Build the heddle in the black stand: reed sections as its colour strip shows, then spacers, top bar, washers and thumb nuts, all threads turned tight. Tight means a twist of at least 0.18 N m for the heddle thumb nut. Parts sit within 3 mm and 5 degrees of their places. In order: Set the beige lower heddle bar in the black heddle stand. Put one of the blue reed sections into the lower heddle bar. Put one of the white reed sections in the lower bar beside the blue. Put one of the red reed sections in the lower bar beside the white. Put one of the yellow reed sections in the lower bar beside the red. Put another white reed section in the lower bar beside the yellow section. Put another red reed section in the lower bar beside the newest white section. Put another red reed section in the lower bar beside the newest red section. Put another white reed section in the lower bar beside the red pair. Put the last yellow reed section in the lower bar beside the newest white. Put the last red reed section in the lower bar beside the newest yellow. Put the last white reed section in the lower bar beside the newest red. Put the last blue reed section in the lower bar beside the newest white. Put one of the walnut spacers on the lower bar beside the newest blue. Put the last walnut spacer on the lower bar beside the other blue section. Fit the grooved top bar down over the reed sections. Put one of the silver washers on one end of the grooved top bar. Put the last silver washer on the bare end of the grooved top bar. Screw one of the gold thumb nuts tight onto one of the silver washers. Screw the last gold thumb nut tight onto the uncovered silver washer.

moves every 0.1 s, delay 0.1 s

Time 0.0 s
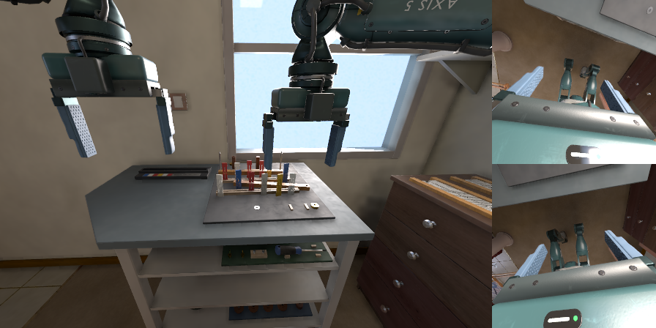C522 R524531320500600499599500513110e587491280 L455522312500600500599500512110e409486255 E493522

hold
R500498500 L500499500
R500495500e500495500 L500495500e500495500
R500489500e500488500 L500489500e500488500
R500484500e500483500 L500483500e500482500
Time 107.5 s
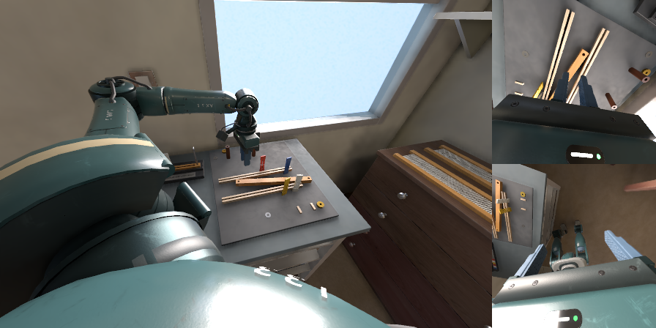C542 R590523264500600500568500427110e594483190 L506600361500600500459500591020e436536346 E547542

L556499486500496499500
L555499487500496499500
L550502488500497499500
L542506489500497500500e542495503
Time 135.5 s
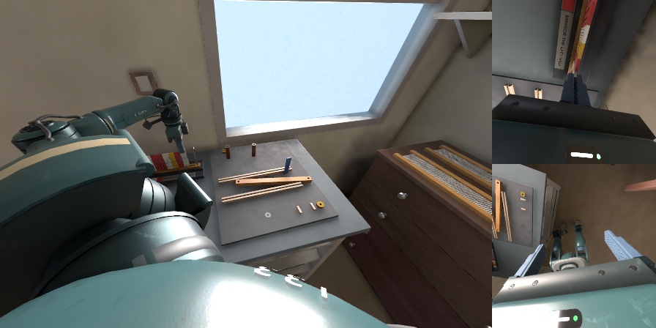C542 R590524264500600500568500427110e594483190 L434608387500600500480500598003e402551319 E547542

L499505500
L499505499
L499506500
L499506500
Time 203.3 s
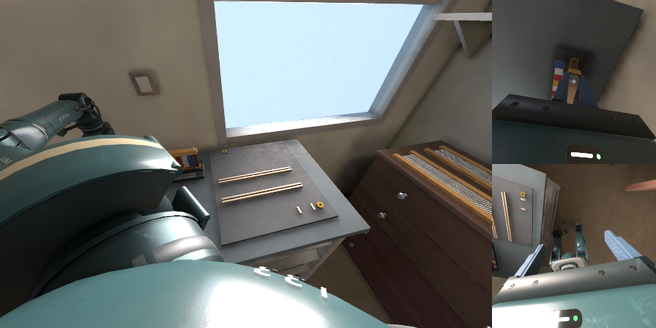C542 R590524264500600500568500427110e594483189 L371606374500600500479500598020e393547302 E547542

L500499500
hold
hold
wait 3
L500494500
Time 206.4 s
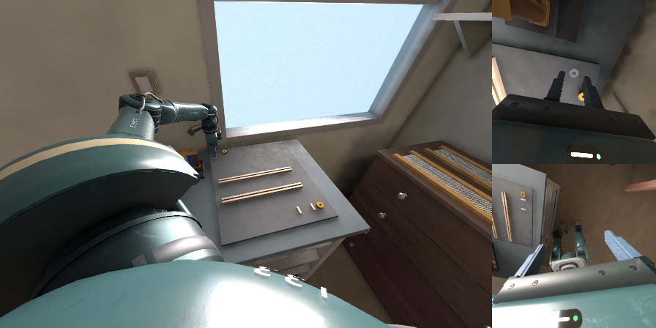C542 R590524264500600500568500427110e594483189 L462631410500600499479501598034e436548346 E547542

hold
hold
hold
hold
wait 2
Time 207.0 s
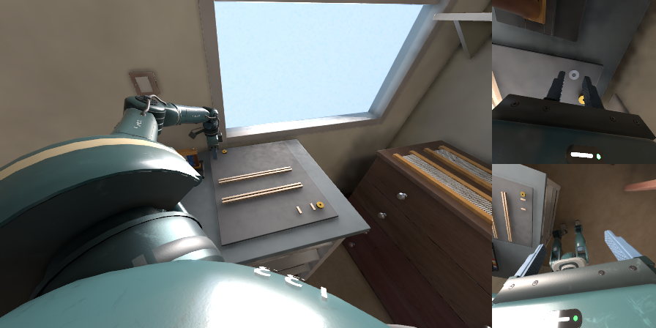C542 R590524264500600500568500427110e594483189 L462633410500600500479500598034e436548346 E547542

hold
L500502500
L501504500
L501506500
L500506500
L500505500
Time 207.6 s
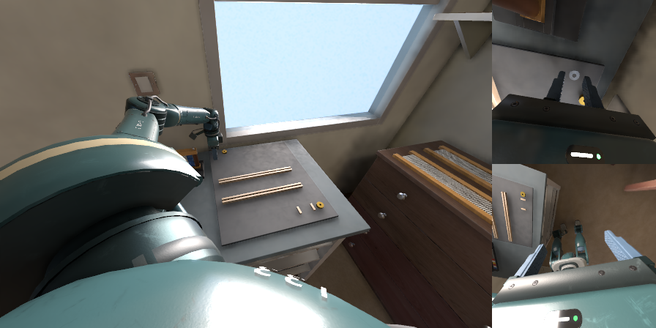C542 R590524264500600500568500427110e594483189 L462634410500600500479500598034e437549346 E547542

L500505500
L500506500
L500506499
L500504500
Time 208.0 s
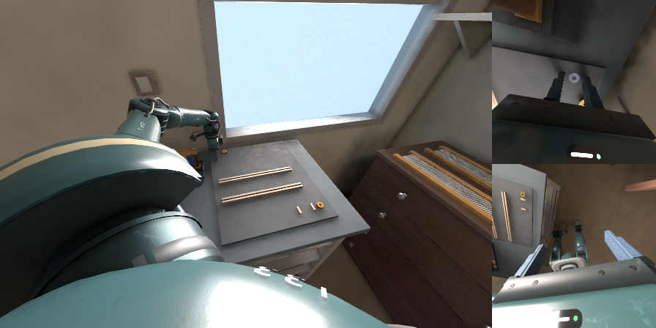C542 R590524264500600500568500427110e594483189 L462637410500600500479500598034e438550346 E547542

L500500500
hold
hold
hold
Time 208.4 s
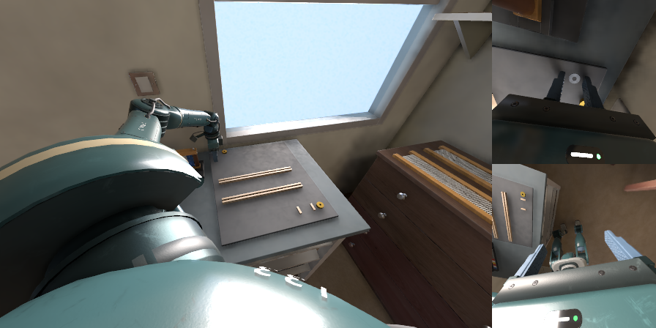C542 R590524264500600500568500427110e594483189 L462637410500600500479500598034e438550346 E547542

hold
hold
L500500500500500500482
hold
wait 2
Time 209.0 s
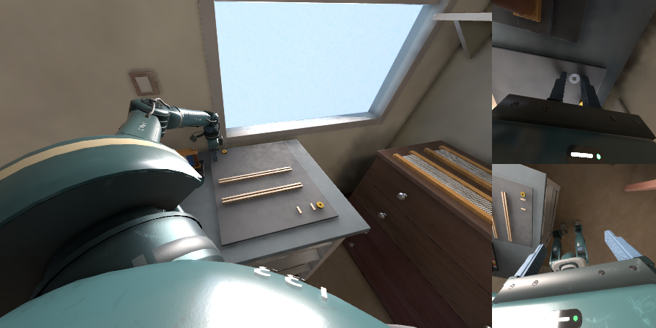C542 R590524264500600500568500427110e594483189 L462637410500600500479500598019e438550346 E547542

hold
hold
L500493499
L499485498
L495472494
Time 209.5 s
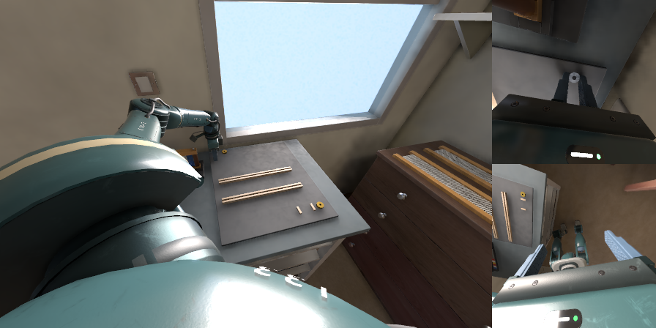C542 R590524264500600500568500427110e594483189 L462635410500600500479500598019e436549346 E547542

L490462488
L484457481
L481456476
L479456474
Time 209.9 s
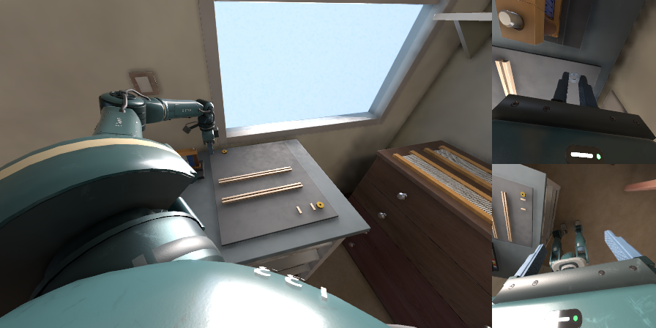C542 R590524264500600500568500427110e594483189 L457619404500600500479500598020e421543338 E547542

L479455474
L480458475
L481462477
L486473484
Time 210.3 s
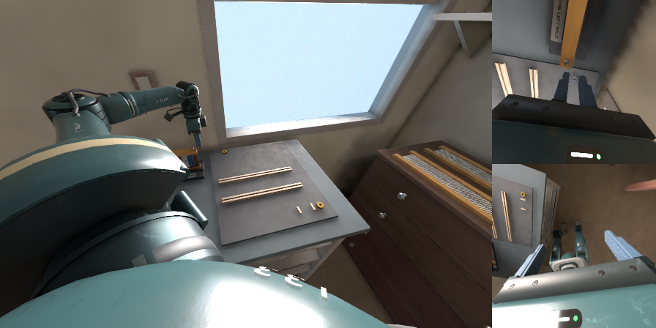C542 R590524264500600500568500427110e594483189 L448600393500600501479499598019e408542327 E547542

L492483490
L497493496
L499498499
hold
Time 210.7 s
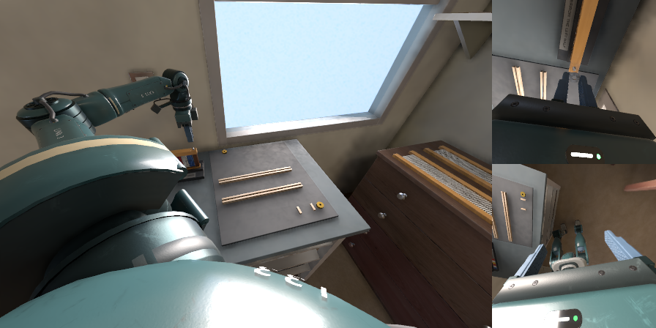C542 R590524264500600500568500427110e594483189 L445594389500600500479500598019e406542325 E547542

hold
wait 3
L501504500
L501509500
L501515500
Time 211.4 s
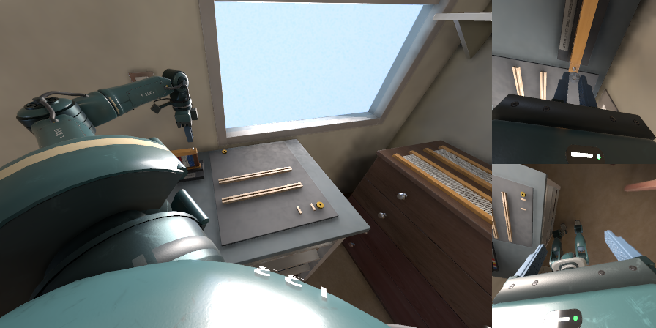C542 R590524264500600500568500427110e594483189 L445595389500600500479500598019e406542325 E547542

L502519501
L501517501
L500512500
L500506500
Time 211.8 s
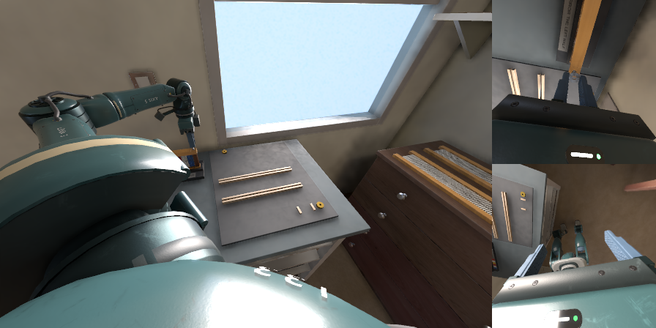C542 R590524264500600500568500427110e594483189 L446602389500600500479500598019e407542325 E547542

hold
hold
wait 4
L500501500
L501503500
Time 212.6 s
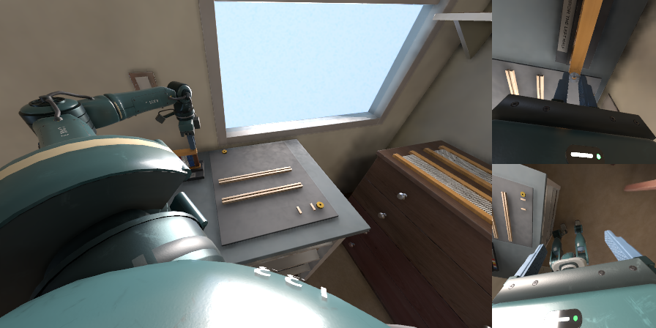C542 R590524264500600500568500427110e594483189 L446603389500600500479500598019e407542325 E547542

L501505500
L500506500
L500500500
hold
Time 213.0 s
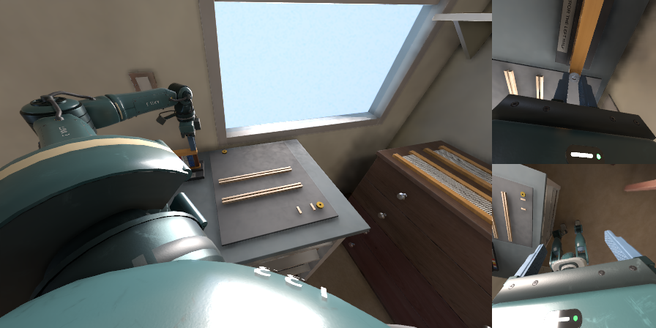C542 R590524264500600500568500427110e594483189 L446604389500600500479500598019e407542326 E547542

hold
hold
hold
hold
hold
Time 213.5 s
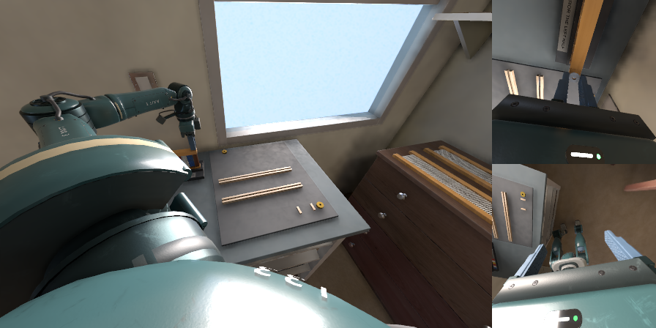C542 R590524264500600500568500427110e594483189 L446604389500600500479500598019e407542325 E547542

L499499500
L499498500
L499500500
L500502500
L500504500
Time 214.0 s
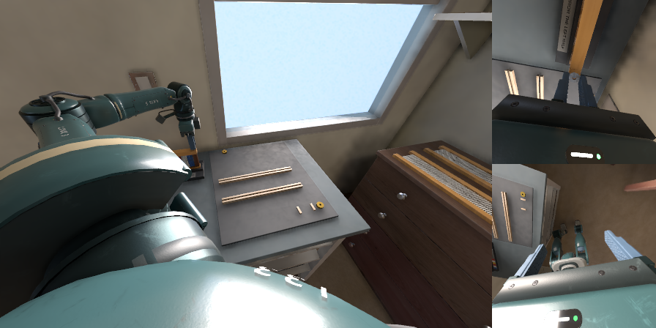C542 R590524264500600500568500427110e594483189 L446604389500600500479500598019e407542325 E547542

L500505500
L500506500
L500506500
L500505500
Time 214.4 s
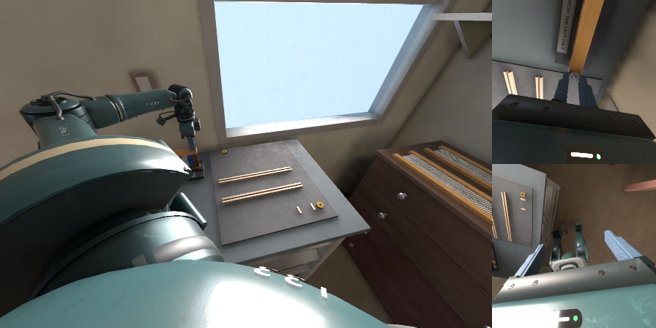C542 R590524264500600500568500427110e594483189 L446606389500600500479500598019e407542326 E547542

L500503500
L500500500
hold
hold
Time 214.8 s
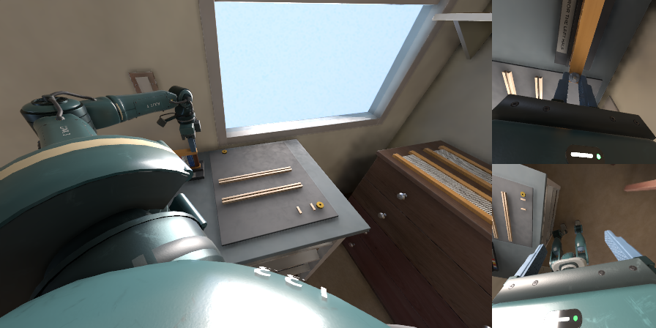C542 R590524264500600500568500427110e594483189 L446606390500600500479500598019e407542326 E547542

hold
hold
hold
L500499500500500500511
hold
